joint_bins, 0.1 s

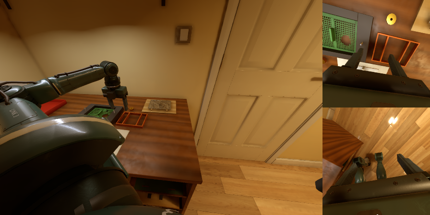R joints 111 45 -89 114 -70 98 -109, 384 -162 167, 0 0 -100, 0 -100 0, 110. L joints 83 107 -77 102 93 -96 32, 277 575 81, 0 0 -100, 59 -81 0, 70. Torso joints 248. Base. Head 45 34. Camera 92 63 414, 59 58 -56, 71 -71 0

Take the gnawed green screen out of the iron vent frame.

128 128 128 128 128 128 128 255 126 133 128 118 127 129 114 69 128 128 128 128 128 128
